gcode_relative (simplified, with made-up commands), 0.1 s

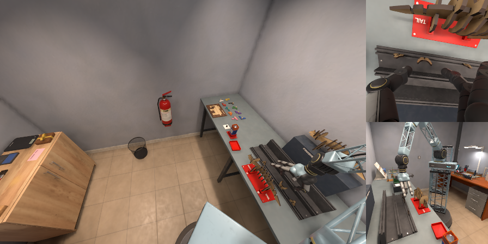R 645 -180 126, 3 3 -100, 61 79 5, 71, tips 0 -49 176, 30 123 158, 0 46 178, -30 125 157. Base. Camera 8 248 978, 59 39 -71, 55 -83 0

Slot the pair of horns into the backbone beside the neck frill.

G91 G1 X-0.9 Y-0.3 Z-6.7 A0.2 B0.4 C-1.3 S72.0
